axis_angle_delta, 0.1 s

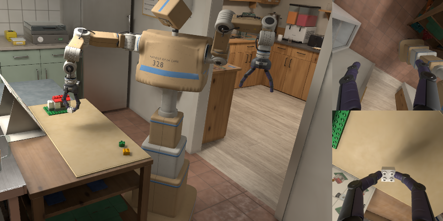R 419 -448 122, 0 0 -100, 10 99 0, 24, tips 0 -20 145, 0 22 145. L 300 501 383, 0 0 -100, 0 -100 0, 126, tips 0 75 146, 0 -74 147. Base. Camera 1842 453 831, -89 -23 -38, -28 96 9

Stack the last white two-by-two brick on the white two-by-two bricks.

right position: -1.2 -4.4 1.2; rotation: 0.00 0.00 -1.00 9.8; gripper: 1.0; thumb: 0.0 2.9 -1.5; index: 0.0 -4.3 -2.5
left position: 0.0 0.0 0.0
base: 0.0 0.0 0.0
